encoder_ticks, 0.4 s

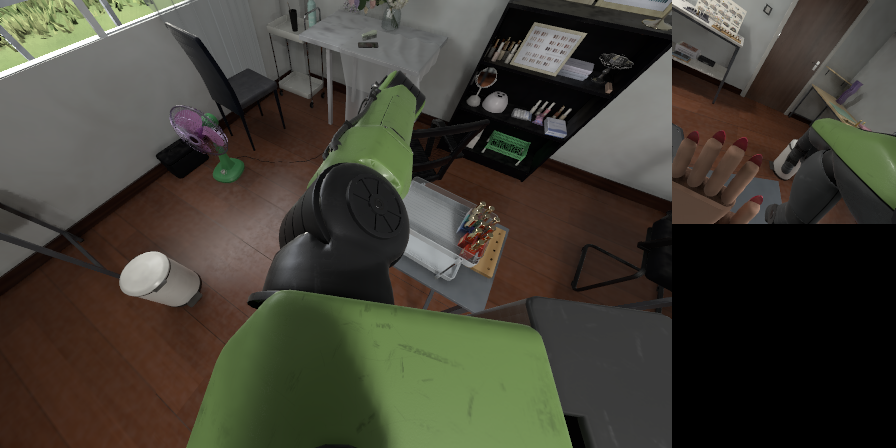R joints -59 74 37 82 43, 118 -633 955, 13 11 -99, 76 62 17, 25, tips 15 19 124, 15 75 125, 6 43 73, -10 40 65. Torso joints 819. Base. Head -82 60. Camera 59 -66 1557, 7 -49 -87, -99 -14 0
1374,2893,2468,2982,2537,25,15,19,124,15,75,125,6,43,73,-10,40,65,819,0,0,2048,1118,2736

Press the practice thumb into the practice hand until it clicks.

1399,2933,2386,3042,2586,25,15,19,125,15,75,126,6,43,73,-10,40,66,819,0,0,2048,1119,2736
